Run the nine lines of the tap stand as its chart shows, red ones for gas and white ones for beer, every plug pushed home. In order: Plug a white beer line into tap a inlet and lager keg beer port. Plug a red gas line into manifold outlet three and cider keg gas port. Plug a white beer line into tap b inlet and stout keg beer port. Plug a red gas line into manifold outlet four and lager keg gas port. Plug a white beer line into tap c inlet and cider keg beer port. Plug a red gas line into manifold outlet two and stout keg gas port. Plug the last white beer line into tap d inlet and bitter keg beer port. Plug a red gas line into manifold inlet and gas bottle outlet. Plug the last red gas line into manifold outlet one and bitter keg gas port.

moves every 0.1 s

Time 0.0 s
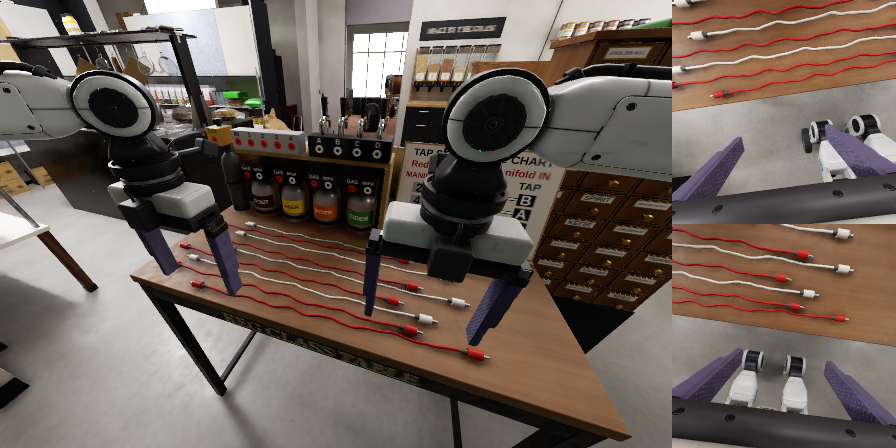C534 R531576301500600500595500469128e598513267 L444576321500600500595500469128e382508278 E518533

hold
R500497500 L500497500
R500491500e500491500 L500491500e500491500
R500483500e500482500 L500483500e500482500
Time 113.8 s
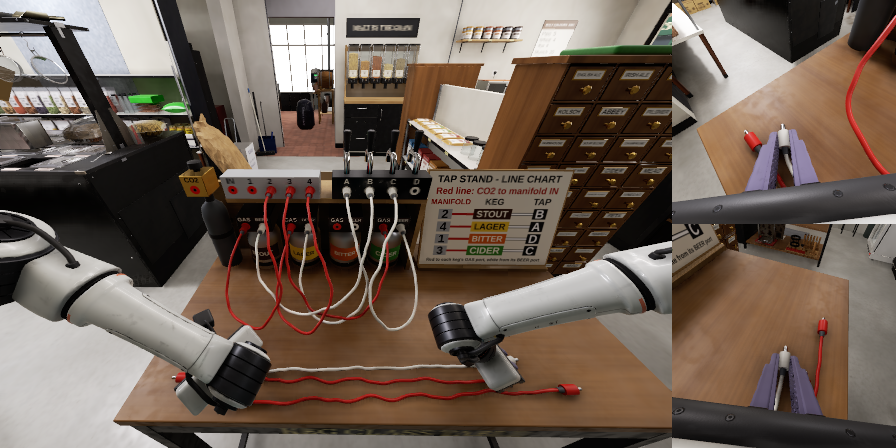C535 R594633310570570512517500401016e605538291 L430633313441571539556500583017e409543297 E500535

hold
hold
hold
R501487501500498501500 L504485498500501500500
R500472503501496501500 L510469494
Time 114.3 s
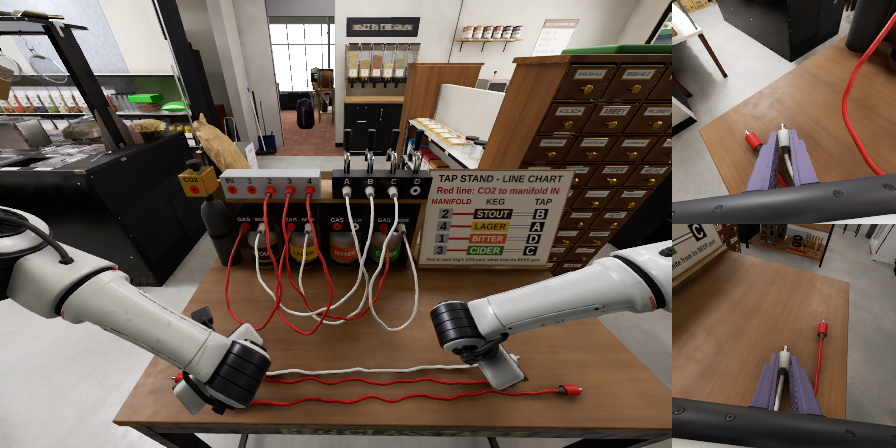C535 R594629310569571514519501402016e606537289 L432629311442571540557500582017e409542296 E500535

R500460504502493501500 L519460488501501501500e513478505
R500456505502489501500 L528460483501503501500e531470509
R499455508502486501500 L533460483501504501500e544457509
R497456510502485501500 L534460484501505501500e549448503
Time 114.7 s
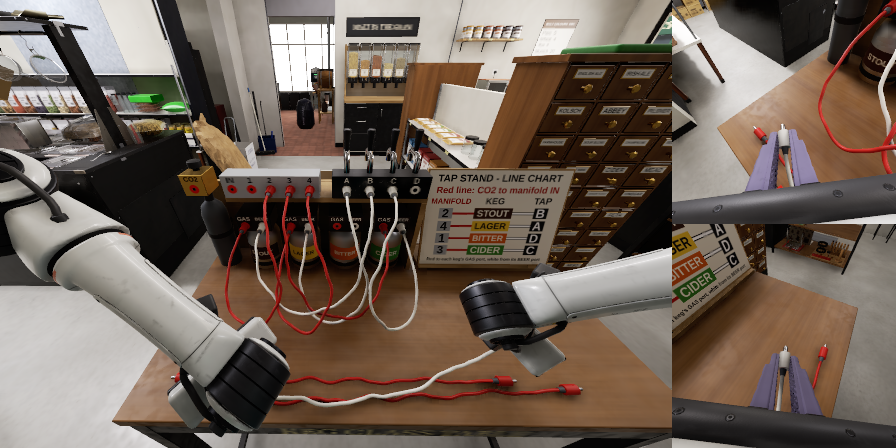C535 R594610313563572528536504407016e613525281 L444611305444570544561499579017e420528299 E500535

R493456513502485501500 L536461488501507500500e548443494
R491458516502485502500 L537461492501510499500e541443484
R488459519503485502500 L539461497501512498500e526454481
R487460519503485502500 L540461501502514497500e512468483
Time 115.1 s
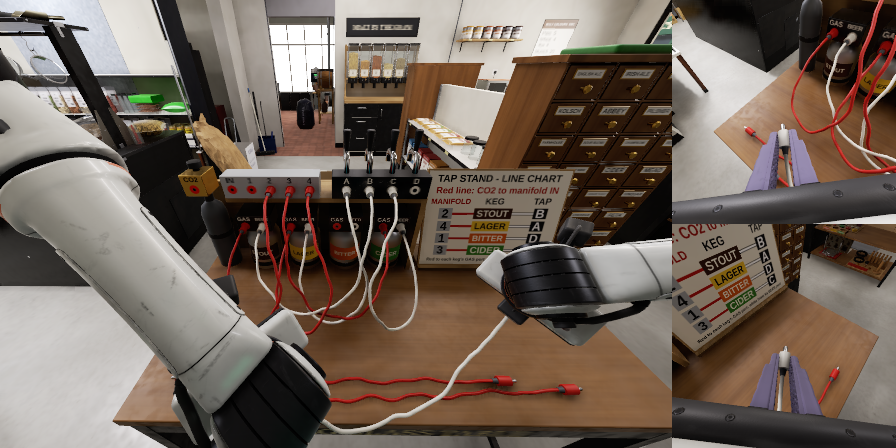C535 R589592320553572544557509418016e620516270 L460594302453570554573496569017e436505294 E500535

R485460521503485502500 L540461507503515496500
R485461522503485502500 L540461512503516496500
R485463521503485503500 L540462516503516495500
R484465519503485503500 L539463518504517495500
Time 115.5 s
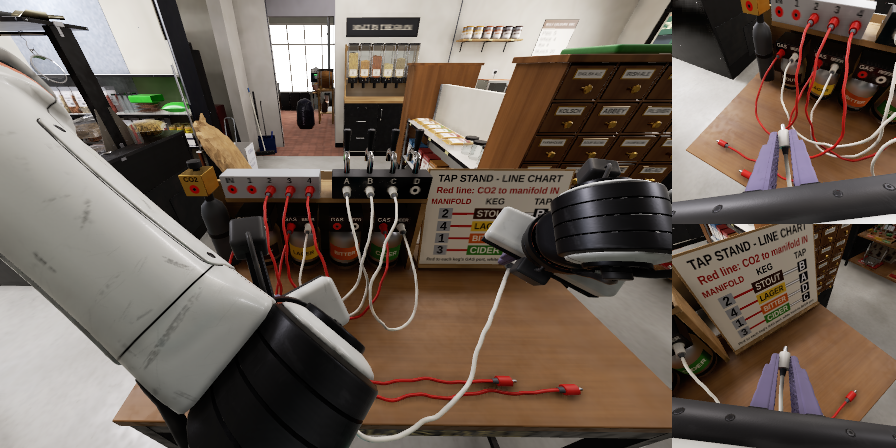C535 R583575329538572558573515433016e624513261 L478577307472570566586488549017e435496288 E500535

R483468518503485503500e507497484 L538464520504518494500
R483471517503485503500e506498486 L537467521503518493500
R483474515503485503500e507502487 L535473523503518493500
R483476513503484503500e507504489 L532481524503517493500e479510503
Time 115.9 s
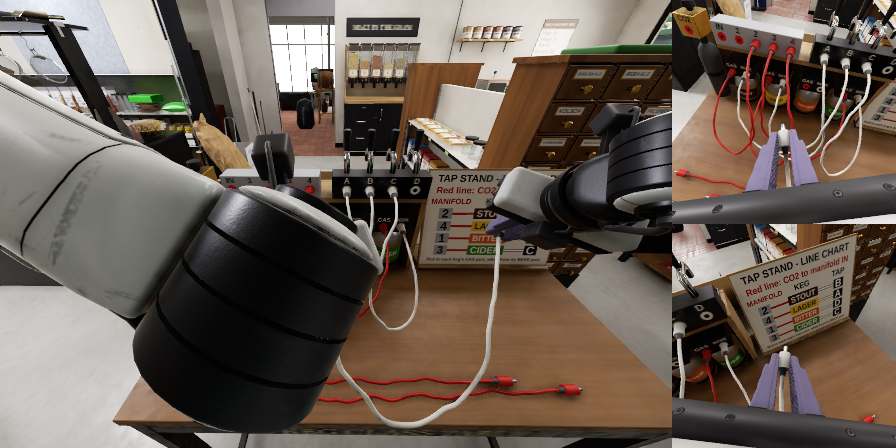C535 R575563336521571567586520452016e627512255 L494564317497568573595478524017e427494285 E500535

R483479513503484503500 L526496525502517493500e475521509
R481482514503485504500 L521510527501517493500
R479486517502485504500 L515525532500515493500
R478488519502485504500 L512533536500512494500
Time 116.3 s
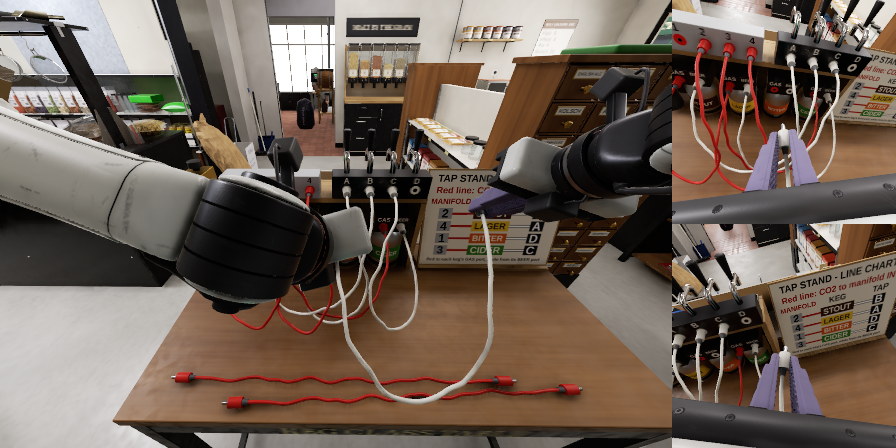C535 R567555343500569572593526474016e629514252 L502570330521567572595468502017e417505290 E500535

R477492522502485504500 L512534540500508496500
R476495525502485504500 L513531542500504498500
R476502529502486504500 L514529544
R476508532502488504500e491500518 L514527546e517519513
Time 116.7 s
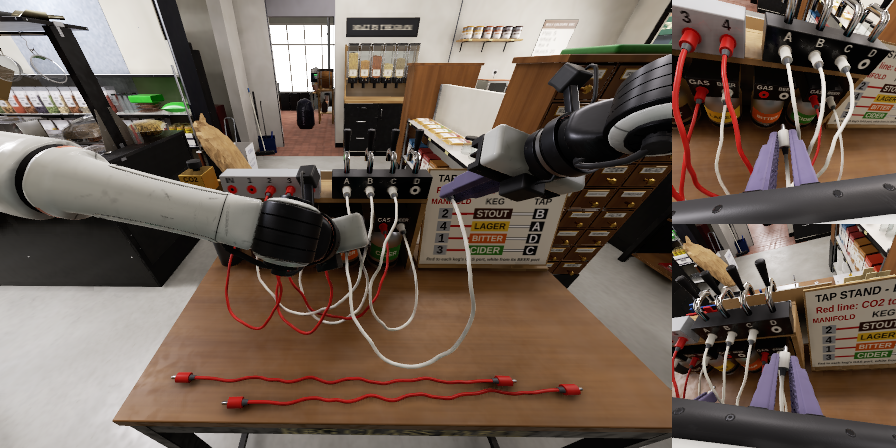C535 R556554354481567572595532495016e627515257 L508582349526566570594466496017e417517295 E500535

R480516532501492503500e489499521 L514524546e519516511
R485522530500496502500e488501522 L514521543
R490521524e489501519 L511517536
R494516517 L509513527
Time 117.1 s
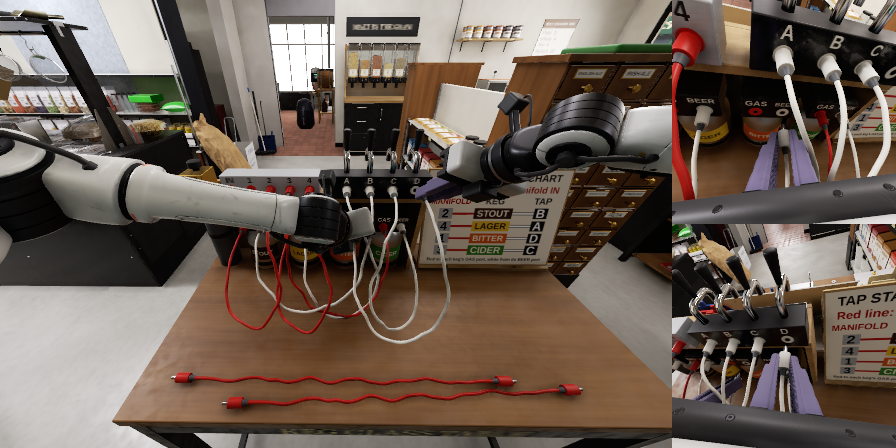C535 R550563366475566571594534501016e622515266 L513590366527566570594466496017e425524300 E500535

R498509508 L505507514
R500504502
hold
hold
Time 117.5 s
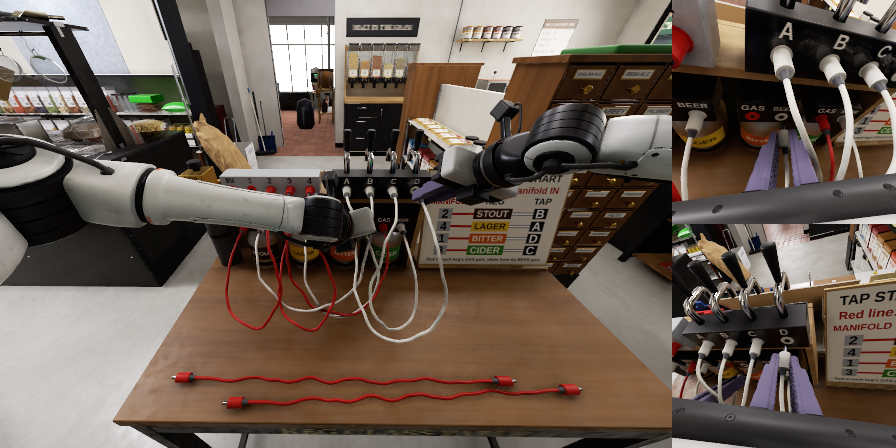C535 R550564368475566571594534501016e621515268 L514592368527566570594466496017e427526301 E500535

hold
hold
hold
hold
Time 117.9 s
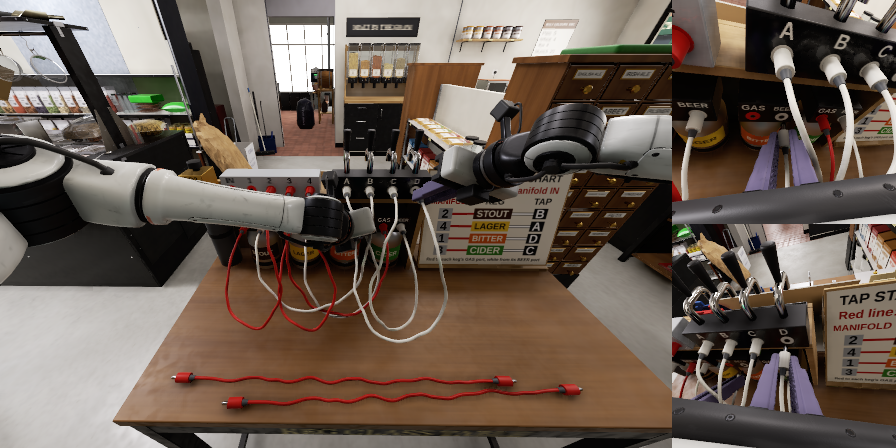C535 R550564367475566571594534501015e621515268 L514592368527566570594466497017e427526301 E500535

hold
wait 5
R500500505 L500500507
R500499510 L500499513
R500500513 L500499514
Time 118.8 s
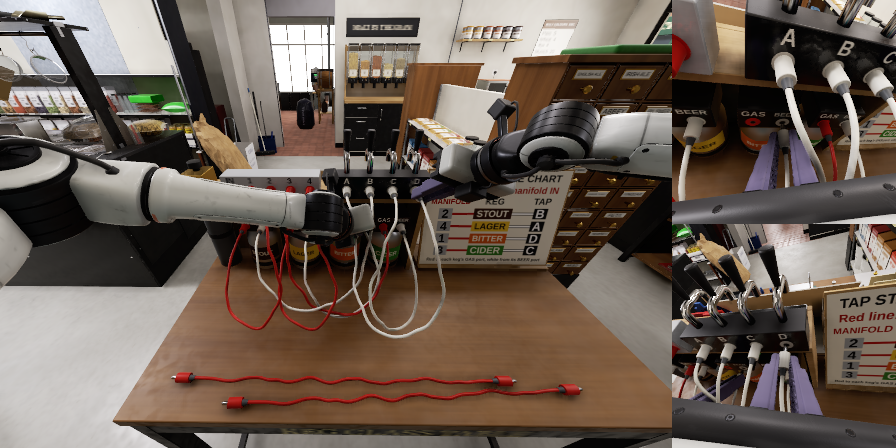C535 R550564370475566571594534501015e620515269 L514591371526566570594466497017e428526301 E500535

R500500512501501500500 L500499512
R500499509 L500500509
R500498508501500500500 L500499509
R500498507 L500499508
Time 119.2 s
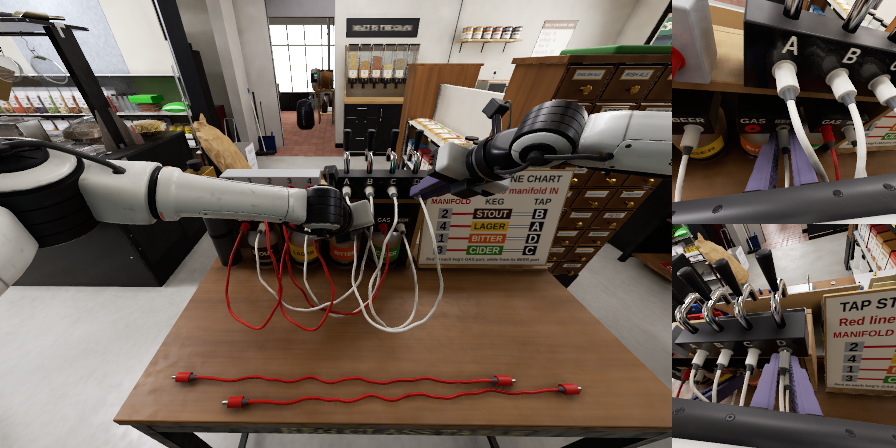C535 R550564373476567571594534500016e618515272 L514592374527567570594466497017e429527302 E500535

hold
hold
hold
hold
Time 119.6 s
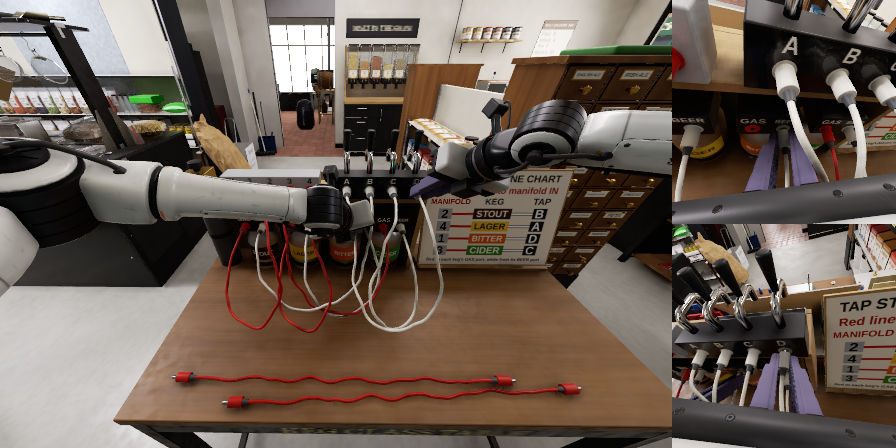C535 R550564373476567570594534500016e618515272 L514592374527567570594466497017e429527302 E500535

R500498509 L500498509
R500497512 L499498513
R500498514 L499498514
R499498514 L499498515
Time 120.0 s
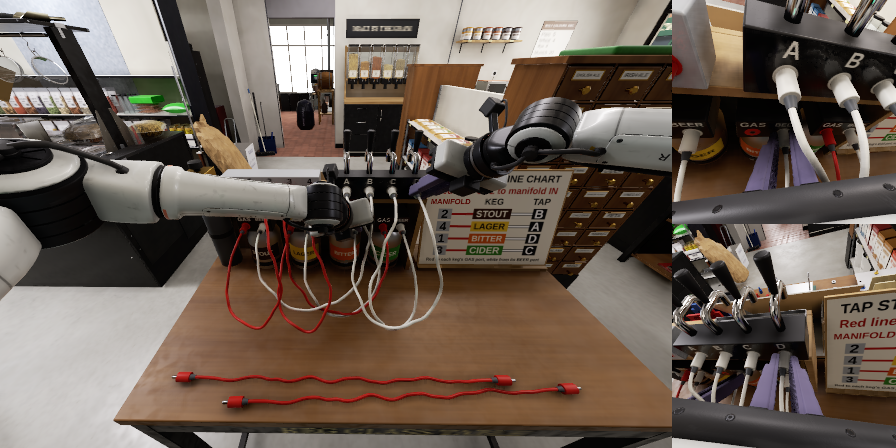C535 R550564375476568570594534500016e617515273 L514592376527567569594466497017e429527302 E500535

R500498512 L499498512
R501498511 L500498511
R501498505 L500498505
R500499499 L500499500
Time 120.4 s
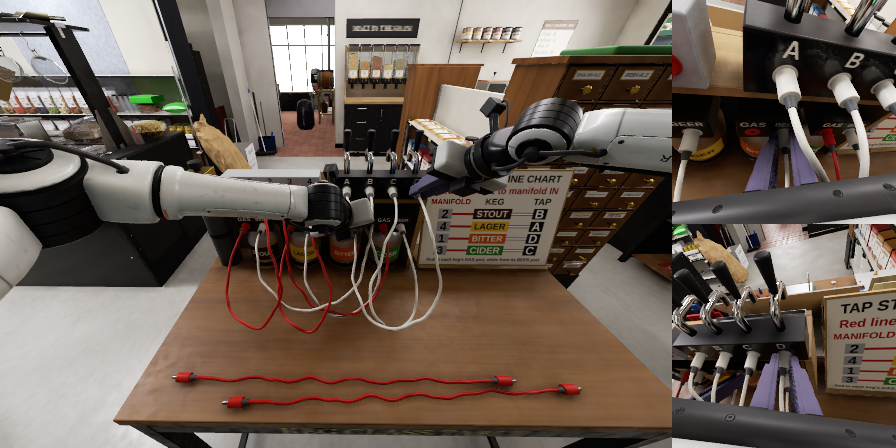C535 R550564374476567570594534500016e618515272 L514592375527567569594466497017e429527301 E500535

R499499498 L500499498
hold
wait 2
L500500500500500500510
L500500500500500500508
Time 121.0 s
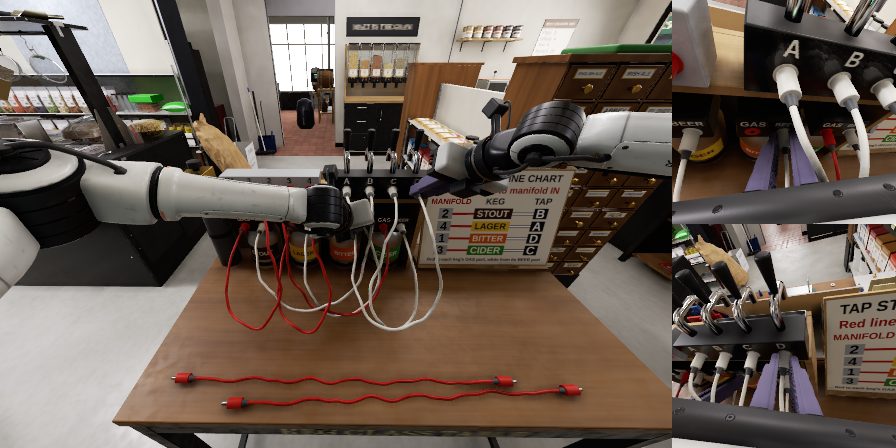C535 R550564374476566571594534500016e618515271 L514592375527566570594466497017e429527301 E500535

L500500496500499500500
L500500492500498500491
L500499494500498500474
hold
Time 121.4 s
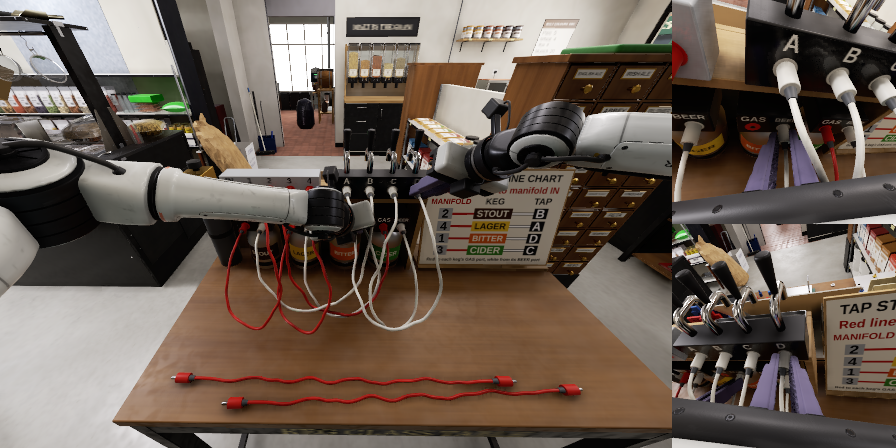C535 R550564374476566571594534500016e618515271 L514592373526566570594465499017e429527301 E500535

hold
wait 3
R500499500 L499498505
R500499502 L499497510
R499499504 L498497513
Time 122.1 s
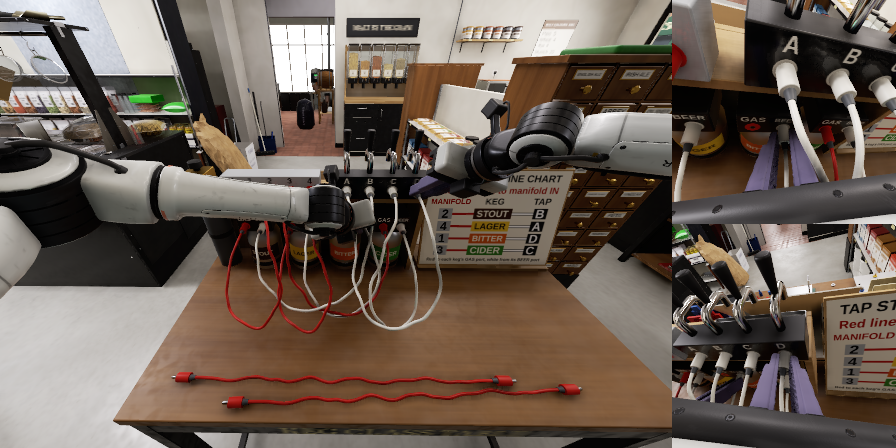C535 R550564374476566571594534500016e618516272 L515592374526567569594466499017e429527302 E500535

R499499505 L498498515
R500499505 L498499515
L499499515
L500499516
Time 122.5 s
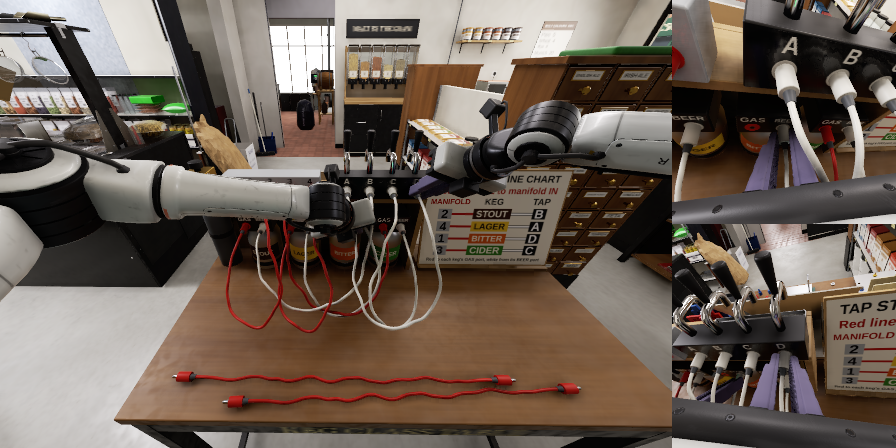C535 R550564375476567571594534500016e618516273 L515592374525568568594466499017e430527302 E500535

L500498516
L499497517
L498496517
L498497517
L499498516
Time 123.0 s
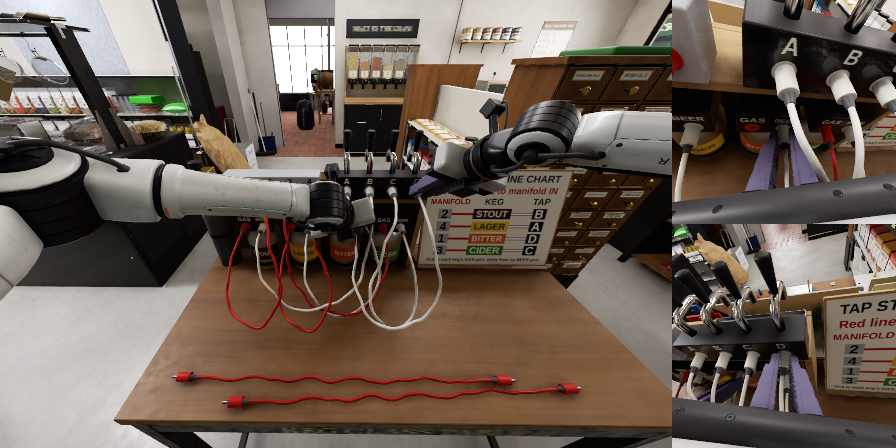C535 R550564375476567571594534500016e618516273 L515592374525569568594466499017e430527302 E500535

R500499502 L499499510
R499499499 L499499504
L499499502
hold
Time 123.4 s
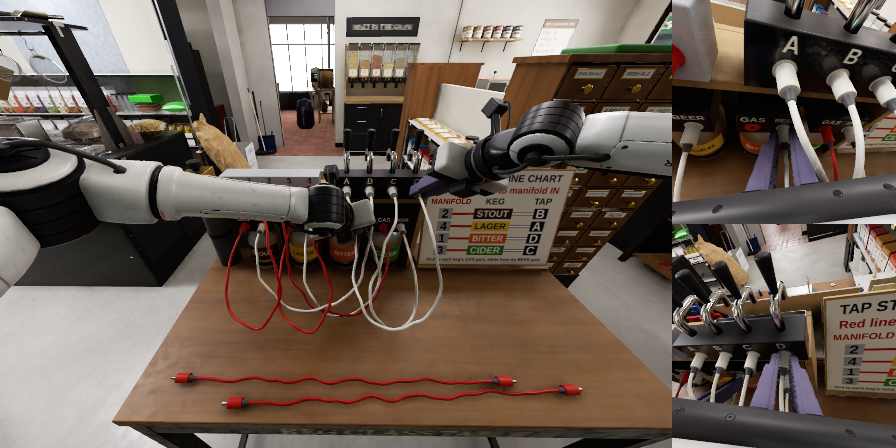C535 R550564374476566571594534500016e618515272 L514592373526567569594465499017e429527301 E500535

hold
L500500502501500500510
L500500501500500500508
R499499499 L500500500
L500500500501499500500
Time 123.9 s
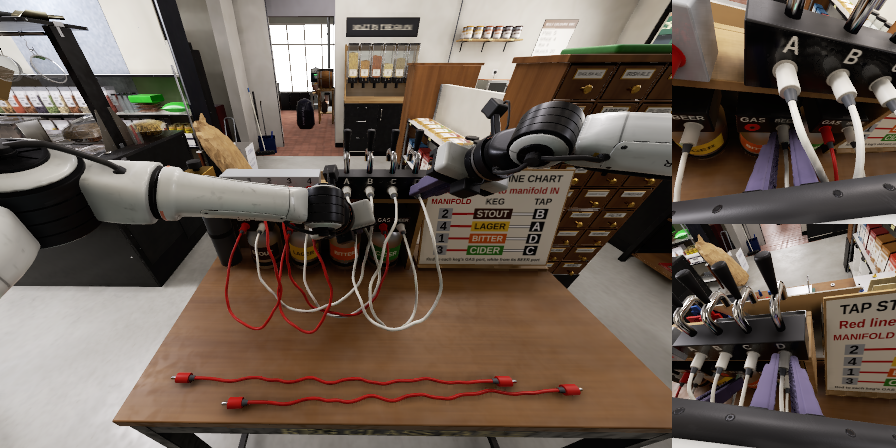C535 R550564374476566571594534500016e618516272 L514592373526567569594465499020e429527301 E500535

hold
L500500499
hold
L499499499501500501476
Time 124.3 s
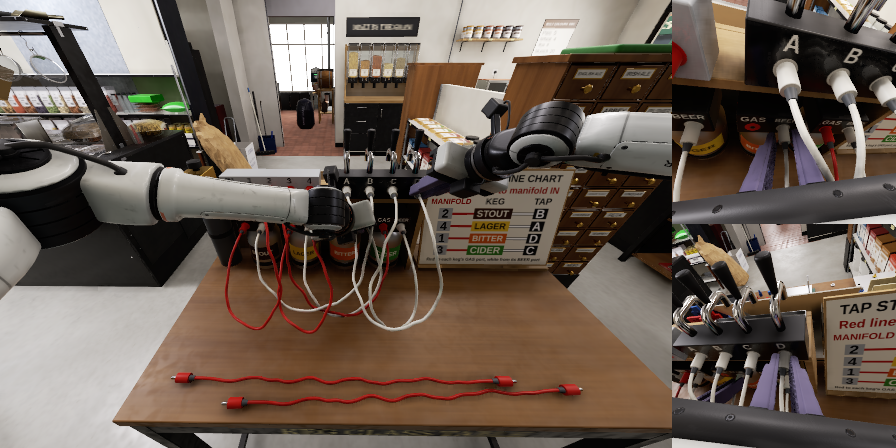C535 R550564374476566571594534500016e618515272 L514592373525567570594465499024e429527301 E500535

hold
hold
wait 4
R500499501 L499498505
R500499502 L499497510
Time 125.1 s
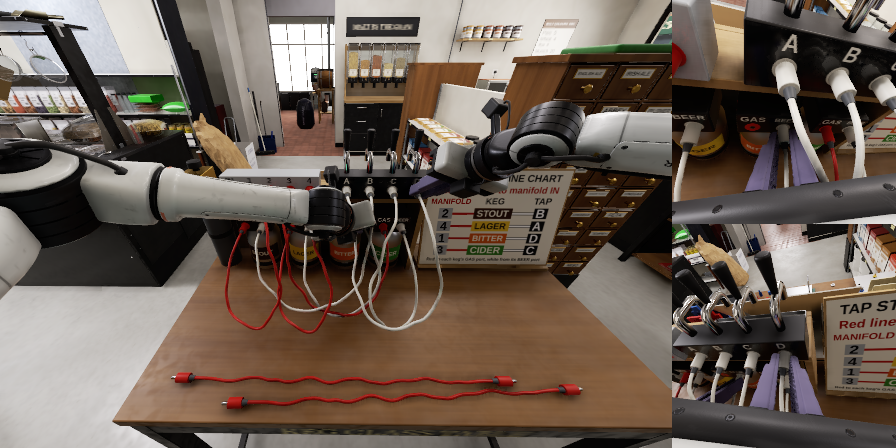C535 R550564374476566571594534500016e618516272 L514592374525567570594466499017e429527301 E500535

R499499504 L498497513
R499499505 L497498514
L498499515502499499500
R500499505 L499499515
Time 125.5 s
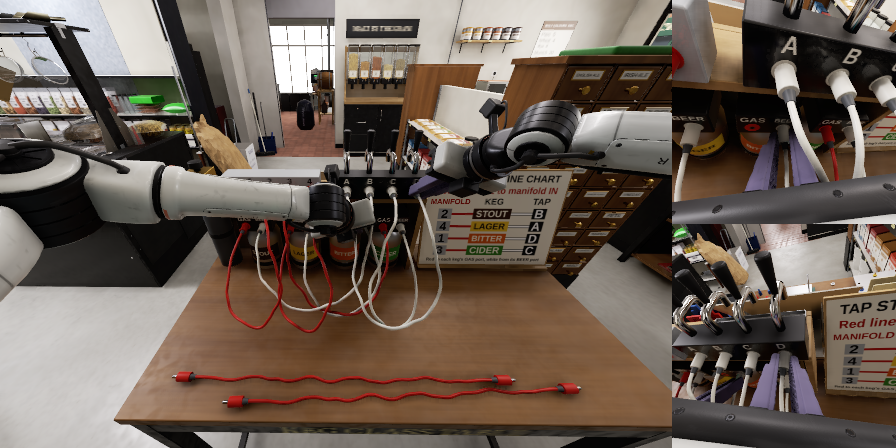C535 R550564375476566571594534500016e618516273 L515592374525568569594466499017e430527302 E500535

L500498516
hold
L499497517
L498496517
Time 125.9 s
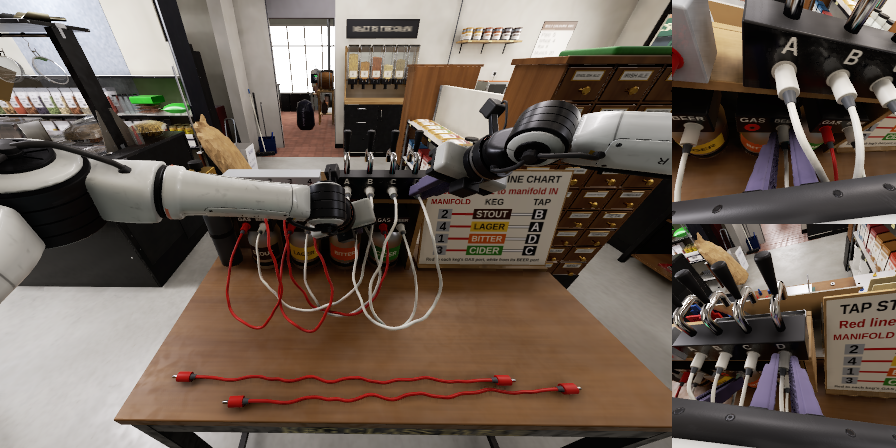C535 R550564375476567571594534500016e618516273 L515592374525569568594466499017e430527302 E500535

L498497517
L499498515
R500499502 L499498509
R499499499 L499499503
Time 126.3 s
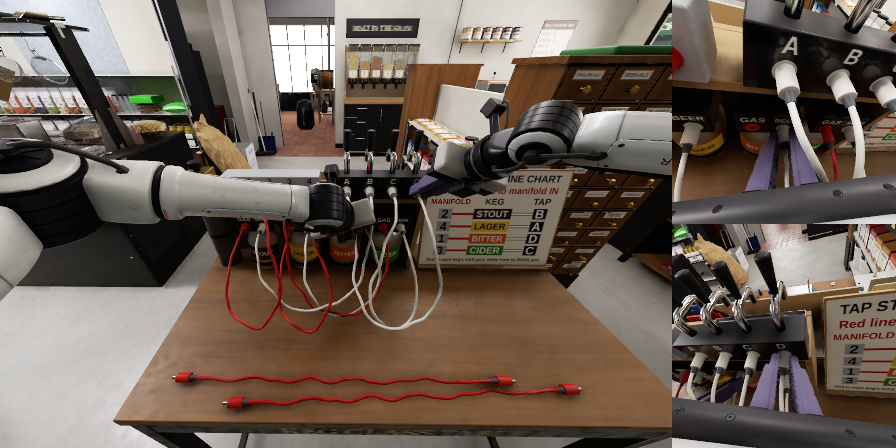C535 R550564374476566571594534500016e618516272 L515592374526568569594466499017e429527301 E500535

L499499502
hold
hold
R500499499500499500511 L499499502501499500511
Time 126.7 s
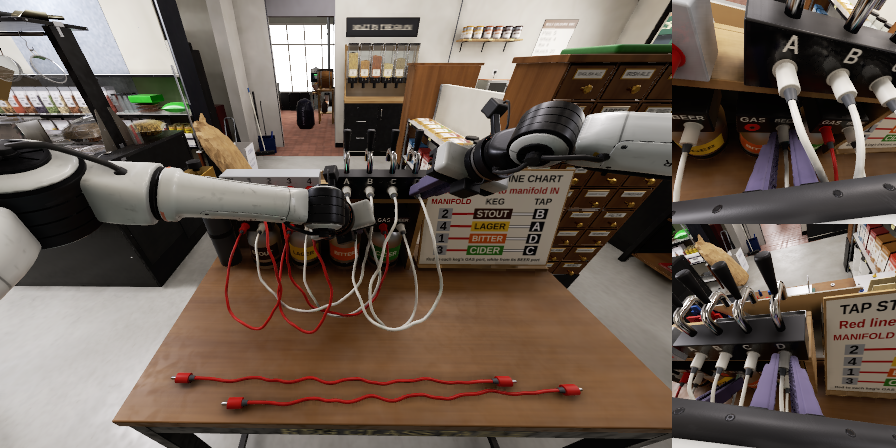C535 R550564374476566571594534500016e618516272 L514592373526567570594465499017e429527301 E500535

hold
L499499502
hold
hold
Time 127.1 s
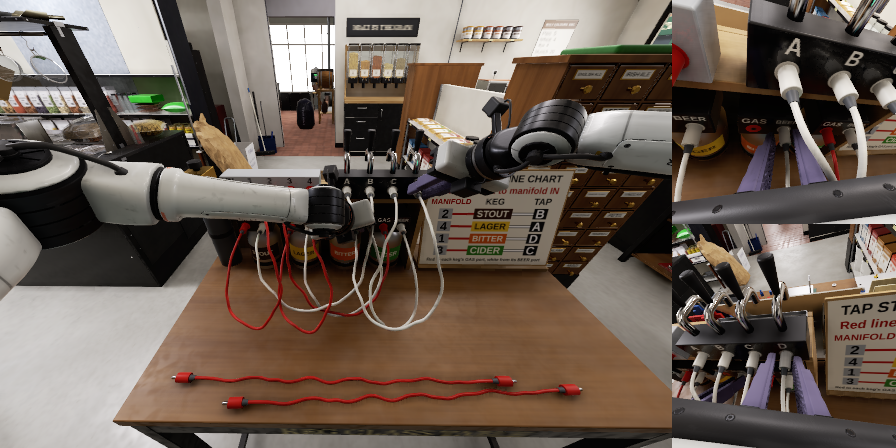C535 R550564374476566571594534501027e619516272 L514591374525567570594465499027e429527301 E500535

hold
R502497495e502496495 L498496492
R505488485 L493490477
R508479476500502500500 L489483463e482482492
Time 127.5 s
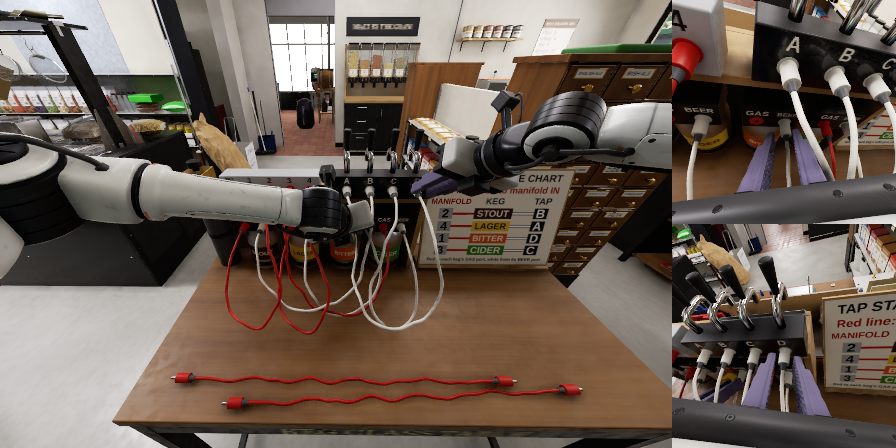C535 R552560369476566571594534500027e620514269 L512589367525567570594465499027e426525300 E500535

R511477469500504499500 L487479457e480477489
R513482466500507498500 L485479455
R514491465499511498500 L485478455
R514498467499514497500 L485476455500500501503
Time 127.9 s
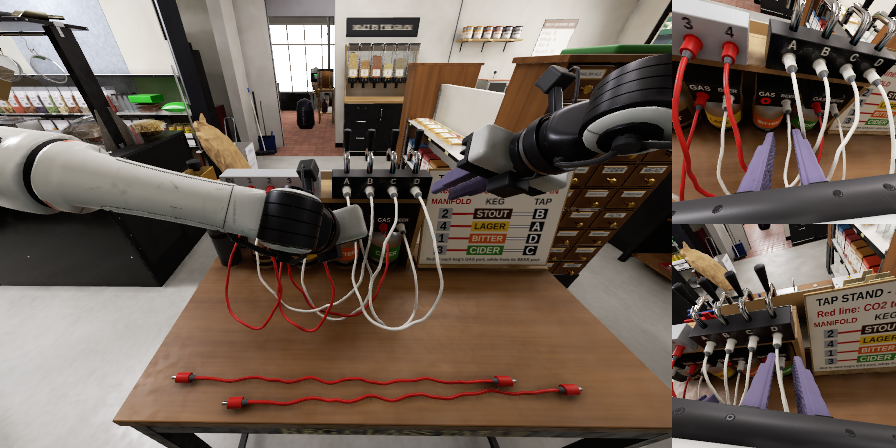C535 R556554357484566573594532491027e625513260 L507580350526566571594465499028e417517295 E500535

R513502471499515497500 L486474456500499501500
R512505473498515497500 L487471458499496501500
R511508474498515497500e494488500 L488468462499491502500
R510511475498515497503e491485502 L490467469499487503500
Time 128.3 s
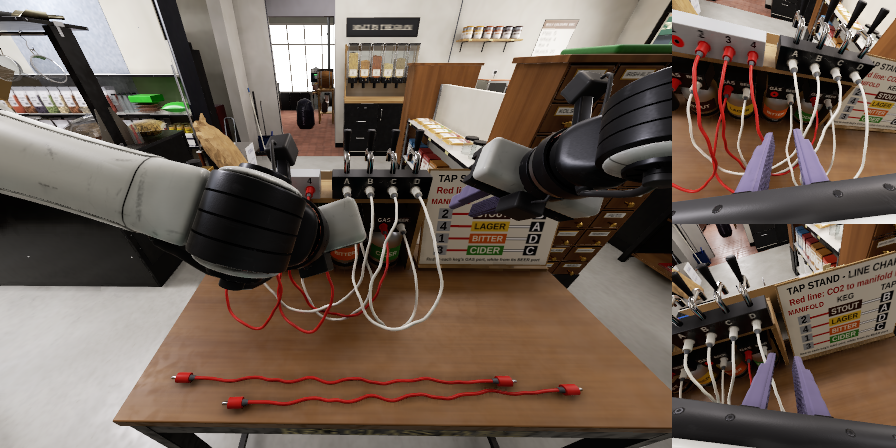C535 R562557343506568573590528467027e625510258 L501566330518566573594467507031e414507290 E500535

R509512476498515497500 L493469477499484504500
R509515477497515497500 L492476484498482504500
R508517478497514497500 L488486487498481504500
R507519479497514497500 L482496488498482503500e521485494
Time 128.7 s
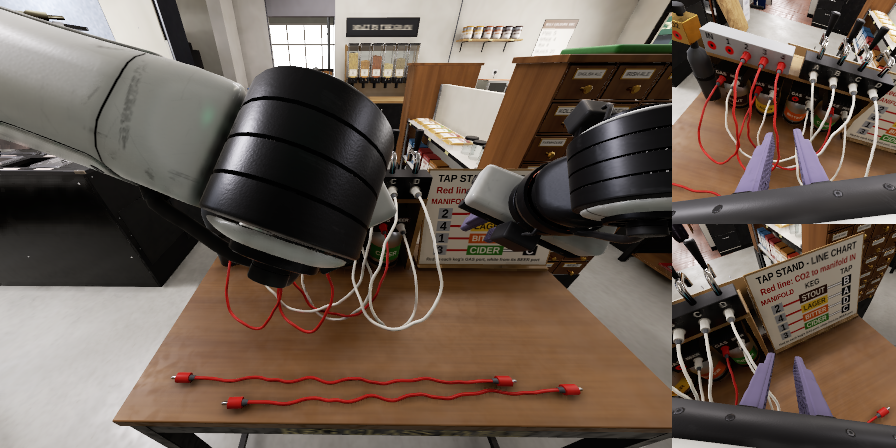C535 R565563333524569568582523447030e620504261 L496557323495568573591472532031e425496286 E500535

R506520479497515497500 L476504488498482503500e515490495
R505522479497515498500 L471512489497482504500
R506524480497514498500 L467519489497482503500
R506525481497514498500 L465524489497482503500e503497499
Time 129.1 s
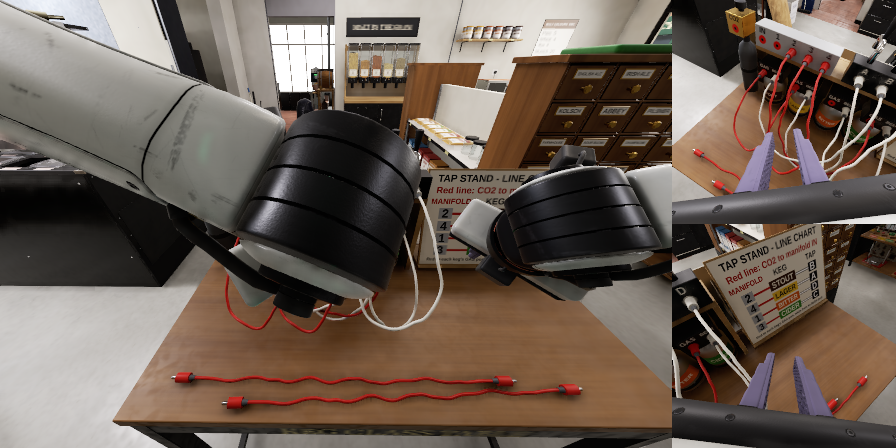C535 R568573324541571558569517430030e611501269 L483563318474570566580478556031e430494285 E500535

R506526481497515498500 L462527488497482503500e503494496
R506526480497515498500 L461528488496482503500
R507527480497515498500 L461530488496483502500
R506529482497514498500e479507521 L461532488496482502500
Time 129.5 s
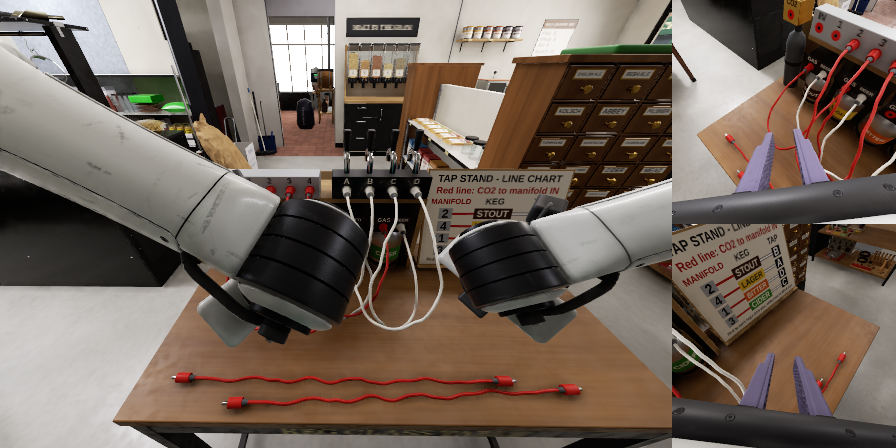C535 R571585315555571544552513415030e602502279 L466576313455572553563484576031e429495286 E500535

R506530482497514498500 L461533488496482502500e495513509
R507530481497515498500 L461533488497482502500
R508531482497515498500 L461534487497482502500
R509532483497514499500 L462536487496483503500
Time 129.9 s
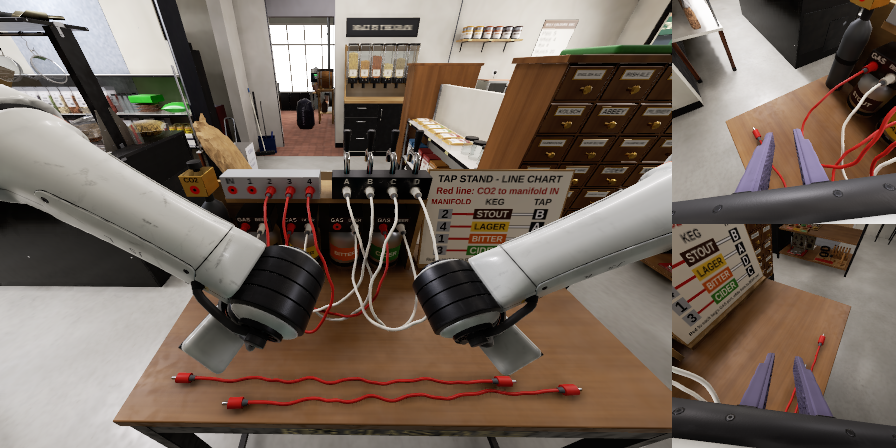C535 R574598307565571528532507406030e594508288 L449591308440573534540490591031e426502290 E500535

R510532484497514499500 L463537488496483503500
R511532486497514499500 L464538489496482502500
R513533488497514499500 L466540490496482501500
R515534492497513500500 L470542492496484502500e485534509
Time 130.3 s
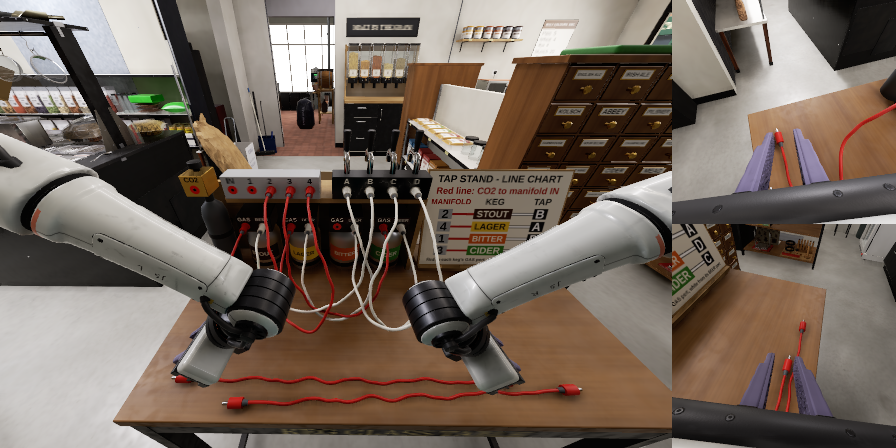C535 R580613302570570510511503401030e592519293 L433609303432572513515496599031e420513295 E500535

R516534495497512500500 L475544495496486502500
R514530497498508500500 L481540497497489501500
R510524499 L488532499499494500500
R505515499500501501500 L493520499
